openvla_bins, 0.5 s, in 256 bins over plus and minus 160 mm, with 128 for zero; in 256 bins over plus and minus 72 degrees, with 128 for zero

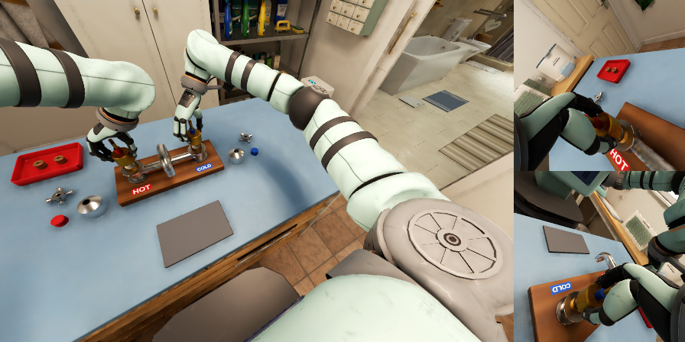R -184 -105 493, -9 61 79, -51 66 -56, 35, tips 12 15 104, 20 63 105, 5 62 105. L -340 -40 431, -8 60 79, 97 -14 21, 35, tips 13 -15 104, 20 -63 105, 5 -62 105. Base. Camera 465, 8 -60 -79

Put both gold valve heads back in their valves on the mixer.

127 132 132 128 128 128 63 128 128 128 128 128 128 128 128 128 128 131 132 128 128 128 63 128 128 128 128 128 128 128 128 128 128 128 128
